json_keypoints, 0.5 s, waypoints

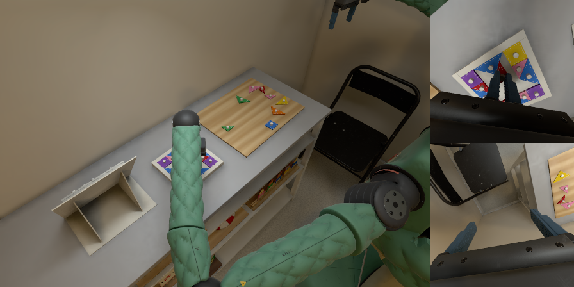R 698 -324 307, 0 0 -100, 0 100 0, 110. L 581 548 71, 0 0 -100, 56 83 0, 11. Camera 5 847 912, 54 -38 -75, -58 -81 -1
{"right": {"points": [698.0, -323.3, 427.0, 697.8, -388.5, 307.1, 697.8, -258.5, 306.9]}, "left": {"points": [581.5, 548.6, 190.7, 589.8, 561.0, 70.7, 572.5, 535.6, 70.8]}}

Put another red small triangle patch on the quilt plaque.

{"right": {"points": [698.0, -323.4, 427.1, 697.9, -388.6, 307.2, 697.9, -258.6, 307.0]}, "left": {"points": [577.6, 559.1, 164.0, 585.2, 570.1, 44.0, 568.8, 547.3, 44.1]}}
